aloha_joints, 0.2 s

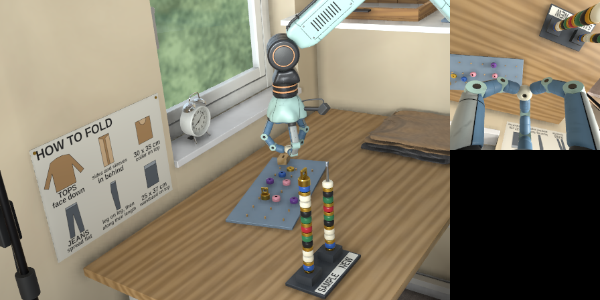R joints -31 26 97 -5 51 -44, 431 265 227, 0 0 -100, 21 98 0, 19, tips 0 -18 132, 15 9 132, -15 8 132. Torso joints 283. Base. Camera -259 1373 817, 57 -72 -40, -80 -59 -10
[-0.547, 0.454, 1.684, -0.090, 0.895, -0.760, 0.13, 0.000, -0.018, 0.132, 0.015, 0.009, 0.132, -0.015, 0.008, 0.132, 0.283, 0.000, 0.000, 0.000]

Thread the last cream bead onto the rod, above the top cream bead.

[-0.618, 0.371, 1.736, -0.089, 0.937, -0.779, 0.03, 0.000, -0.015, 0.130, 0.011, 0.006, 0.129, -0.010, 0.006, 0.129, 0.283, 0.000, 0.000, 0.000]
